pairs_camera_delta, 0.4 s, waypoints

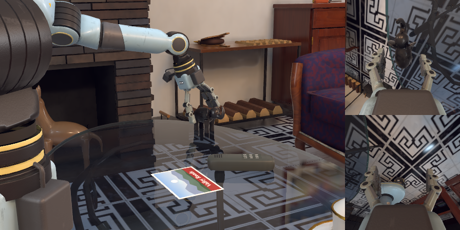R -114 178 325, 2 97 25, -34 24 -91, 104. L 94 -5 1313, 38 87 31, -68 49 -54, 82. Camera 377, -2 -97 -25

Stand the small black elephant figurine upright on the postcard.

R: position x=+0 y=+0 z=+0 | L: position x=+4 y=+7 z=+2 rotation rx=+0.3 ry=+0.0 rz=-0.1
